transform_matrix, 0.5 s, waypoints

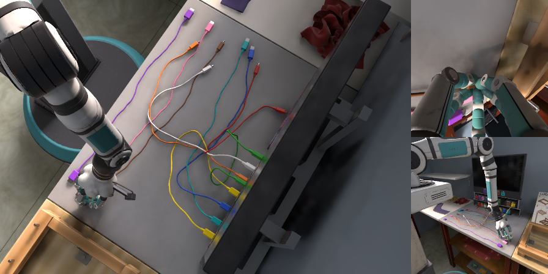R 416 -334 23, -14 -60 -79, -71 -49 50, 8, tips 0 -18 145, 5 -4 144, 6 8 144, -7 5 144, -19 -4 145. Base. Camera 748 -245 1274, -11 19 -98, 85 53 1
matrix: 0.685 -0.714 -0.142 0.416 -0.635 -0.491 -0.597 -0.334 0.357 0.499 -0.790 0.023; gripper: 0.008; thumb: 0.000 -0.018 0.145; index: 0.005 -0.004 0.144; middle: 0.006 0.008 0.144; ring: -0.007 0.005 0.144; little: -0.019 -0.004 0.145
base: 0.000 0.000 0.000

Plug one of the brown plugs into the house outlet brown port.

matrix: 0.677 -0.723 -0.139 0.416 -0.642 -0.487 -0.592 -0.334 0.360 0.490 -0.794 0.023; gripper: 0.000; thumb: 0.000 -0.014 0.143; index: 0.000 0.000 0.140; middle: 0.003 0.003 0.140; ring: -0.002 0.002 0.141; little: -0.012 -0.006 0.142
